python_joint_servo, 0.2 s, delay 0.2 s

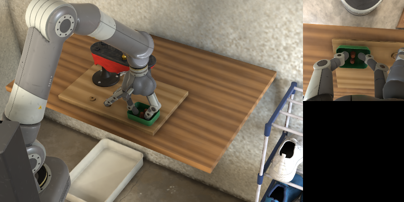R joints 37 22 7 113 -18 53 -112, 478 -251 52, 0 0 -100, 34 94 0, 27, tips 0 -26 176, 30 124 157, 0 24 178, -30 125 157. Torso joints 683. Camera -824 -575 1211, 75 17 -64, 19 -98 -3
arm.servo_j([0.653, 0.376, 0.128, 1.970, -0.307, 0.932, -1.959])
arm.gripper.move(0.027)
arm.move_thumb(0.000, -0.026, 0.176)
arm.move_index(0.030, 0.124, 0.157)
arm.move_middle(0.000, 0.024, 0.178)
arm.move_ring(-0.030, 0.125, 0.157)
torso.move(0.683)

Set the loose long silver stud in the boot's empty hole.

arm.servo_j([0.650, 0.329, 0.133, 1.950, -0.321, 1.010, -1.981])
arm.gripper.move(0.028)
arm.move_thumb(0.000, -0.027, 0.175)
arm.move_index(0.030, 0.125, 0.157)
